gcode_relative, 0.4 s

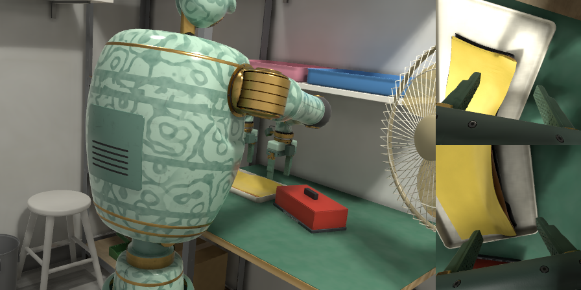R 596 -31 74, 1 2 -100, 99 -16 1, 83. L 630 151 74, 1 -1 -100, 99 -16 1, 84. Base. Camera -810 -770 519, 79 57 -22, 60 -80 8

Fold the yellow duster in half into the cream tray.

T1 G91 G1 X-10.4 Y1.5 Z6.8 A-0.3 B0.3 C0.1 S110.0
T2 G91 G1 X-10.4 Y2.4 Z7.4 A0.1 B-0.1 C0.0 S110.0
